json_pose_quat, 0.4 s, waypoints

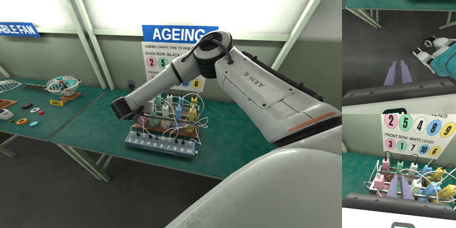R 629 -212 192, 62 -58 -53, -68 -73 0, 11. L 329 292 341, 0 0 -100, -56 -83 0, 14. Base. Head -31 42. Camera 141 -44 563, 63 -39 -67, -52 -85 0
{"right": {"position": [0.629, -0.212, 0.192], "rotation": [0.179, 0.813, -0.321, 0.452], "gripper": 0.011}, "left": {"position": [0.329, 0.292, 0.341], "rotation": [0.000, 0.957, -0.290, 0.001], "gripper": 0.014}, "base": [0.000, 0.000, 0.000], "head": [-0.546, 0.735]}

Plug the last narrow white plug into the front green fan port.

{"right": {"position": [0.629, -0.211, 0.192], "rotation": [0.177, 0.814, -0.317, 0.452], "gripper": 0.028}, "head": [-0.547, 0.735]}
